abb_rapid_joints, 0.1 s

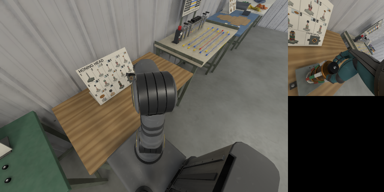R joints 48 -2 9 127 -30 24 44, 360 -267 205, -1 1 -100, 52 -85 -1, 42, tips 13 12 104, 20 66 105, 6 67 105. Torso joints 537. Base. Camera -9 105 721, 42 -43 -79, -72 -70 0
MoveAbsJ [47.7,-2.3,9.4,126.5,-29.8,23.9,44.4], vmax, fine, tool0;
g_MoveTo 42.1;
Set_thumb [12.7,11.8,104.3];
Set_index [19.9,66.2,105.4];
Set_middle [5.6,66.7,105.2];
Set_torso [536.8];
Set_base [0.0,0.0,0.0];

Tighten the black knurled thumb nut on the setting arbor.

MoveAbsJ [45.3,-2.5,1.0,126.9,5.2,18.7,-6.6], vmax, fine, tool0;
g_MoveTo 41.9;
Set_thumb [12.5,11.8,104.3];
Set_index [19.9,66.3,105.4];
Set_middle [5.6,66.8,105.1];
Set_base [-0.1,0.0,0.0];
